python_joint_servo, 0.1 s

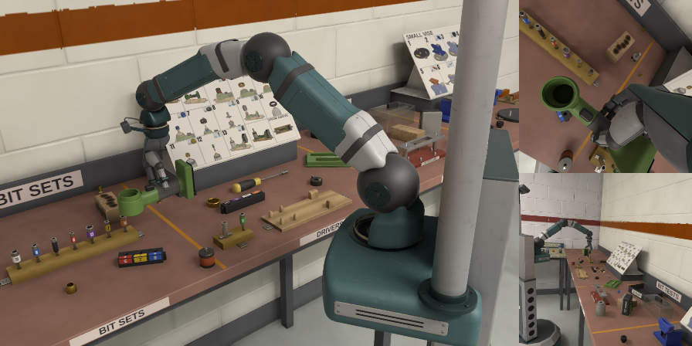R joints 13 44 70 66 24, 628 -105 160, -48 37 -80, 63 -49 -60, 30, tips 15 21 124, 21 67 125, 4 66 125. Torso joints 755. Base. Camera -27 878 690, 34 -85 -40, -94 -35 -4
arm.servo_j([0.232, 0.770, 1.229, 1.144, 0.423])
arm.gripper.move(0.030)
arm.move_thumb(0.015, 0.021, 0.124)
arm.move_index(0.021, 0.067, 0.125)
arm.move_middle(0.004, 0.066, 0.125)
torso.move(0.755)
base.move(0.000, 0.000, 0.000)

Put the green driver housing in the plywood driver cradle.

arm.servo_j([0.300, 0.690, 1.371, 1.083, 0.328])
arm.gripper.move(0.016)
arm.move_thumb(0.017, 0.048, 0.116)
arm.move_index(0.020, 0.049, 0.119)
arm.move_middle(0.004, 0.057, 0.122)
